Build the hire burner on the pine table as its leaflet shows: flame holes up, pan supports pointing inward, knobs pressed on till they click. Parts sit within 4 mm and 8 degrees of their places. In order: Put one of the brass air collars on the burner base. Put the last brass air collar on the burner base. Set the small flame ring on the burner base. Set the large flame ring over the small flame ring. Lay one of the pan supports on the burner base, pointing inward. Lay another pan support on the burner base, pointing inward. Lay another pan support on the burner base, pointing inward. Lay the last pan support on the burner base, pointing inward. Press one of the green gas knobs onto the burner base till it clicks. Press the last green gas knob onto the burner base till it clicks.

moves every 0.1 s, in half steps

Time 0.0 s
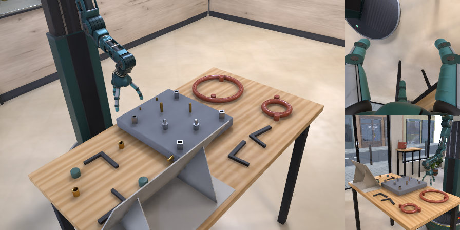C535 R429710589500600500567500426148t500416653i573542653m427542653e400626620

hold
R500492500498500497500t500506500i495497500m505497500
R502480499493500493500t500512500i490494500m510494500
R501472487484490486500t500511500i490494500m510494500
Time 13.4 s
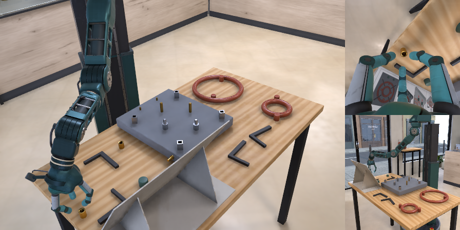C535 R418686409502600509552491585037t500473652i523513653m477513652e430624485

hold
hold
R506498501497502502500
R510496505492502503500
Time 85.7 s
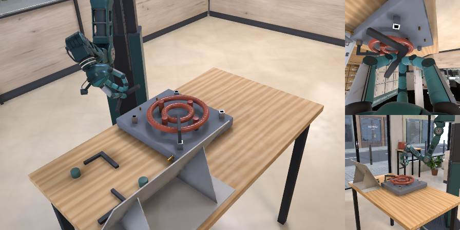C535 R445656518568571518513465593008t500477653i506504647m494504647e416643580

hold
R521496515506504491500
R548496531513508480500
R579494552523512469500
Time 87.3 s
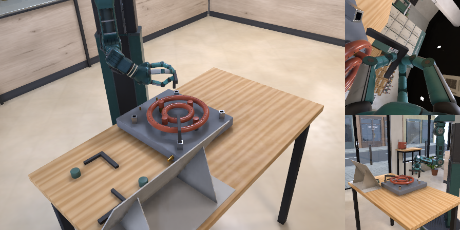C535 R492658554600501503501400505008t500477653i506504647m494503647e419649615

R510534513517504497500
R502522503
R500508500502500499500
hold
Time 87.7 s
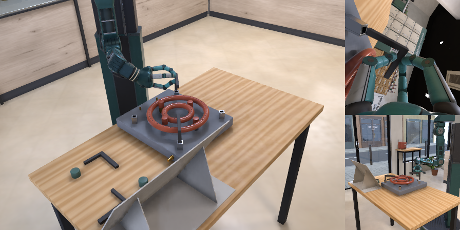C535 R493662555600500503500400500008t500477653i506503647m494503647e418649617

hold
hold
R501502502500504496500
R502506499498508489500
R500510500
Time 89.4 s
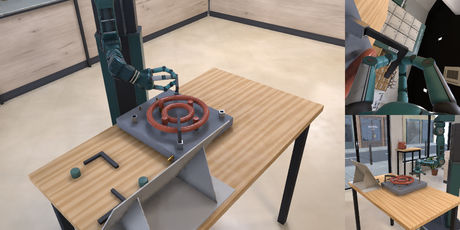C535 R493663555600495499495400500008t500477653i506503647m494503647e418649619

R503490501
R500494500
hold
hold
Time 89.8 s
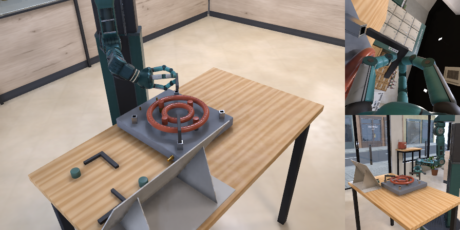C535 R493662555600495499495400500008t500477653i506503647m494503647e418648619

hold
R503500498498500497500
R507504496
R505508497
R501508497499500498500
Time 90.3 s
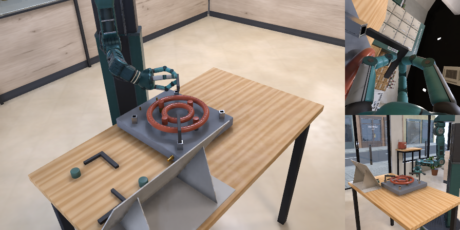C535 R494663554600493499493400501008t500477653i506503647m494503647e418649619

R499510498
R500512500
R501516502
R500500500
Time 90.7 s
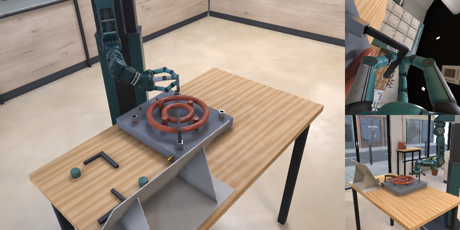C535 R494663554600491499491400502008t500477653i506504647m494503647e418648618

hold
hold
R501500502
hold
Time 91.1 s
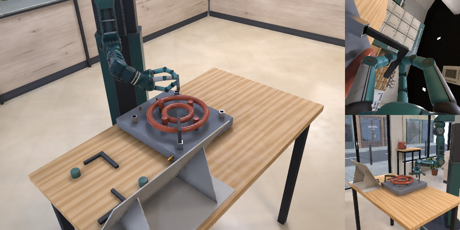C535 R494663554600493499493400501008t500477653i506504647m494503647e418649618

hold
R501494502
R501488502
hold
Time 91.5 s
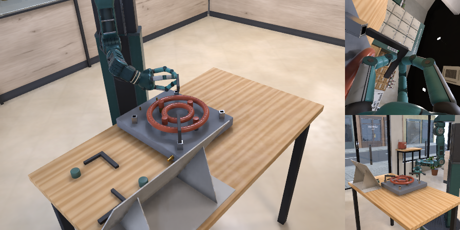C535 R494662554600493499493400501008t500477653i506503647m494503647e418649619

hold
hold
hold
hold
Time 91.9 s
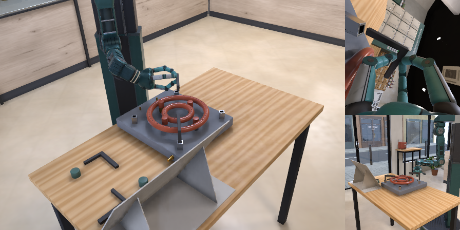C535 R494662554600493499493400501008t500477653i506503647m494503647e418649619

R496500500
R492500503
R492500505
R492502505500502500500
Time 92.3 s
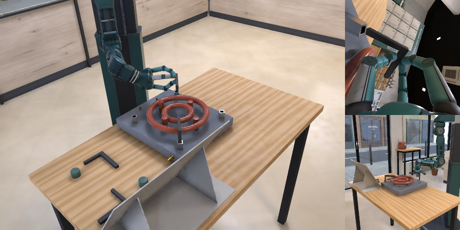C535 R493662555600493499493400501008t500477653i506503647m494503647e418648619

R495506503
R497510502
R500510500
R500512500
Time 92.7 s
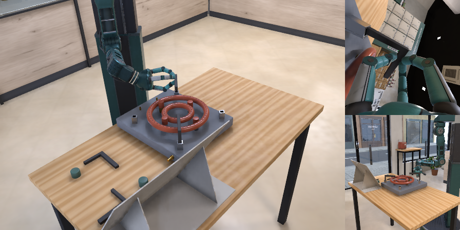C535 R492663555600492498492400502008t500477653i506504647m494503647e418648620

R500516500
R500500500500500500500
hold
hold
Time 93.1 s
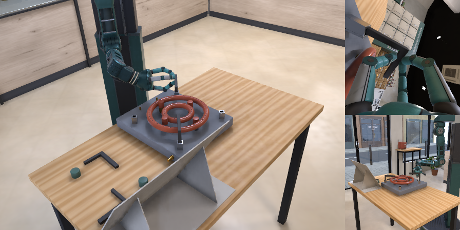C535 R492663555600492498492400501008t500477653i506504647m494503647e418648620

R501500502
hold
hold
R498498501501498502500
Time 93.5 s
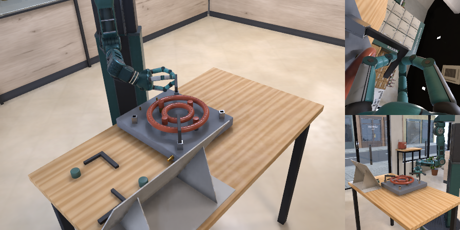C535 R492663555600492498492400501008t500477653i506504647m494503647e417648620

R501494502
R500488500
hold
R498494501
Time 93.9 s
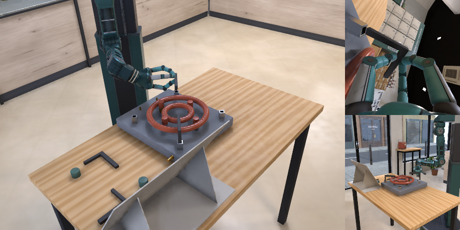C535 R492662555600493498493400501008t500477653i506504647m494503647e418648620

hold
hold
R502500499
R505502497496500498500
R507504496494500494500
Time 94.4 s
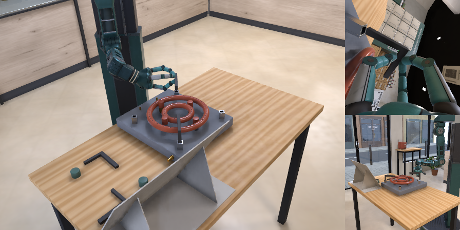C535 R492662555600493498493400501008t500477653i506504647m494503647e418648620

R505506497
R502510499
R500510500
R498512501
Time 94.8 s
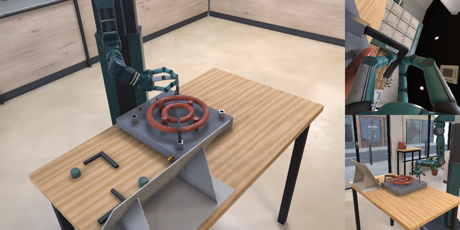C535 R493663554599490499490401503008t500477653i506504647m494503647e418648620

R499516503
R500500500500500500500
R501498502
hold
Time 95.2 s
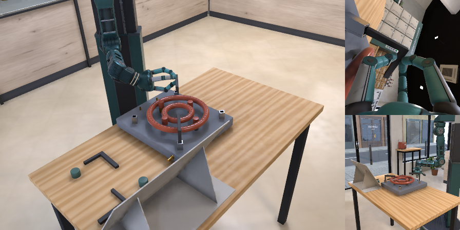C535 R493663554599489499489401503008t500477653i506504647m494503647e418648620

hold
hold
Ri479487482m519489483
hold
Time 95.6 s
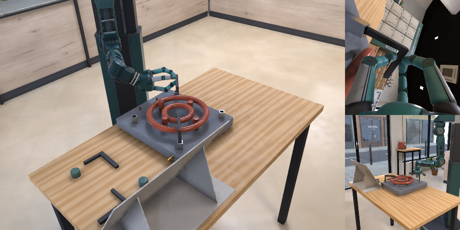C535 R493663554599489499490401503008t500477653i506504647m494503647e418648620

R501494502501500502500
R501490502
R501490502
R498494501
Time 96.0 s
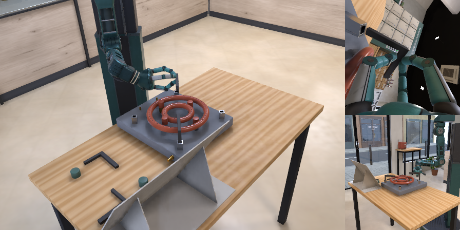C535 R493662555600490498490400503007t500477653i506503647m494503647e417648620

hold
hold
R502500499
R503502498499498498500
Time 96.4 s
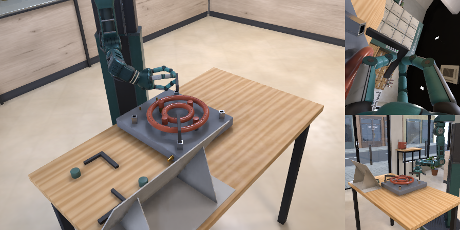C535 R493662554600490499490401503007t500477653i506503647m494503647e418648620

R505504497i479487481
R505506497
R503508498
R500510500
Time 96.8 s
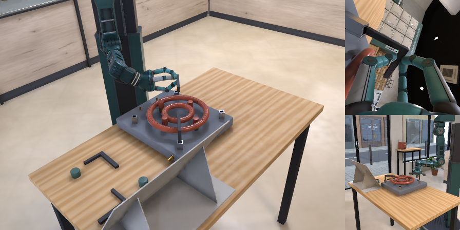C535 R494663554599489499489401503008t500477653i506504647m494503647e418649619

R500512500
R499516503
R500500500500500500500i479486481
R501498502i479486481
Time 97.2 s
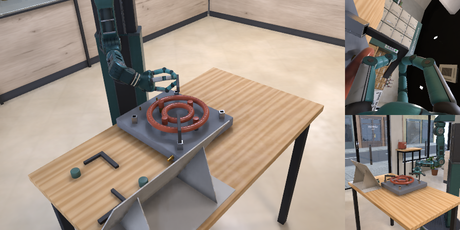C535 R494663554599488499488401503008t500477653i506503647m494503647e418649618

Ri479486481
Ri479486481
R498500501i479486481
Ri479486481
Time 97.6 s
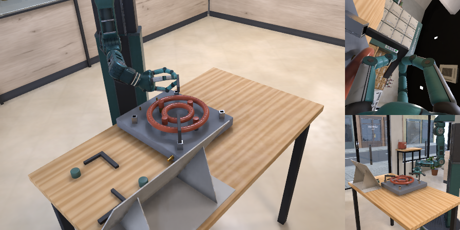C535 R494663554599489499489401503008t500477653i506503647m494503647e418649619

R500500500500498500500i479486481
R501494502501498502500i479486481
R501490502i479486481
R500490500i479486481
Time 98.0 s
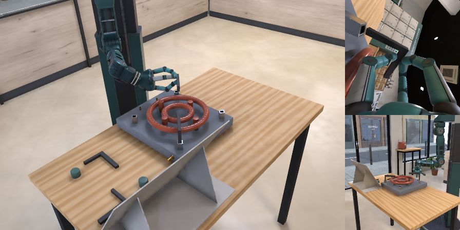C535 R494662554599490500490401503007t500477653i506503647m494503647e418649618

Ri479486481
Ri479486481
R500498500i479486481
Ri479486481
R497500502i479486481
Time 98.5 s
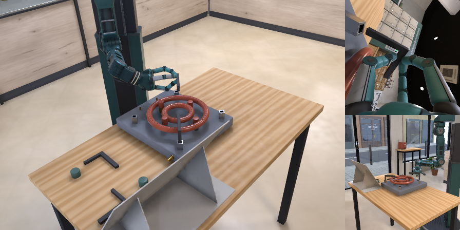C535 R494662554599490500490401503007t500477653i506503647m494503647e418649618

R492500503i479486481
R491500501i479486481
R490498499i479486481
Ri479486481
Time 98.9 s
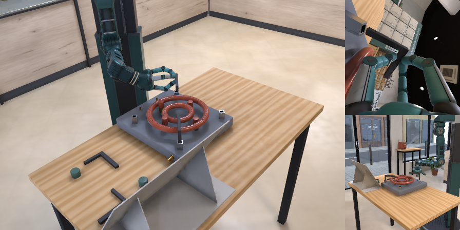C535 R492662554599490500490401502007t500477653i506503647m494503647e418649619

Ri479486481
Ri479486481
Ri479486481
Ri479486481
R498502501i479486481
R498504501i479486481
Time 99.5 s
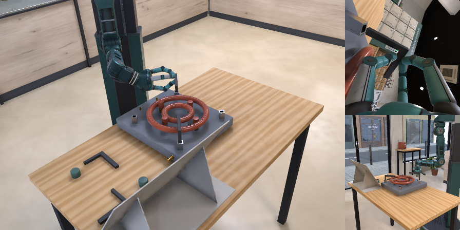C535 R492662554599490500490401503007t500477653i506503647m494503647e418649619

R498506501501500502500i479486481
R500510500i479486481
R500512500i479486481
R500512500i479486481
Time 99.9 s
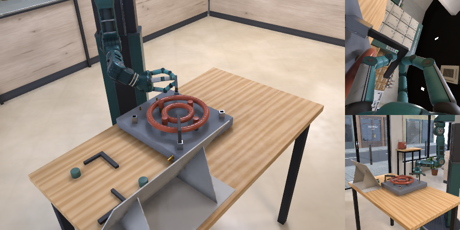C535 R492665554600490500490400502007t500477653i506503647m494503647e418649619

R500510500i479486481m519489484
R500510500i479486481
R498510501i479486481
R498510501i479486481
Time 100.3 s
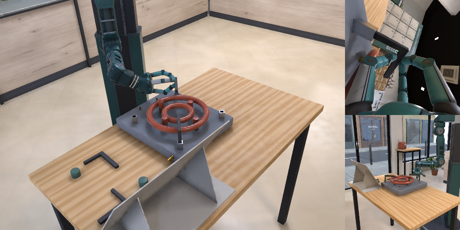C535 R492667554600490500490401502007t500477653i506503647m494503647e418649619

R500512500i479486481
R500512500i479486481
R500512500i479486481
R500510500i479486481
